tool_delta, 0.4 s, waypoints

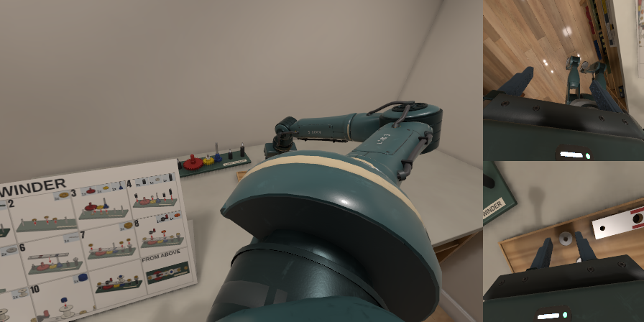R 139 445 616, -4 95 31, 100 1 9, 44. L -374 154 -242, 0 100 0, 41 0 91, 110. Base. Head -66 34. Camera 492, 0 56 83, 100 0 0

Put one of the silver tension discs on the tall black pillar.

R495501516500500500500 L500500500
